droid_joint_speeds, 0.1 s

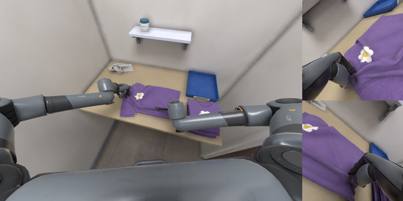R joints 45 64 -89 130 12 -81 115, 448 -154 34, 0 0 -100, 93 -36 0, 0, tips 15 39 124, 24 51 125, 6 53 125, -13 48 121. L joints 57 61 -87 103 40 -30 49, 594 140 33, 0 0 -100, -85 53 0, 0, tips 16 -37 125, 24 -53 125, 6 -53 126, -13 -48 121. Torso joints 683. Base. Head -4 55. Camera 123 -5 627, 57 -4 -82, -7 -100 0

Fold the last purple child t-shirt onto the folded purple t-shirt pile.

[0.10, 0.21, 0.17, 0.22, 0.24, 0.00, -0.20, 1.00, 0.000, 0.000, 0.000, 0.000, 0.000, 0.000, 0.000, 0.000, 0.000, 0.000, 0.000, 0.000, 0.04, 0.17, 0.16, 0.26, 0.00, -0.34, 0.29, 1.00, 0.000, 0.000, 0.000, 0.000, 0.000, 0.000, 0.000, 0.000, 0.000, 0.000, 0.000, 0.000, 0.000, 0.000, 0.000, 0.00, 0.00, 0.00]
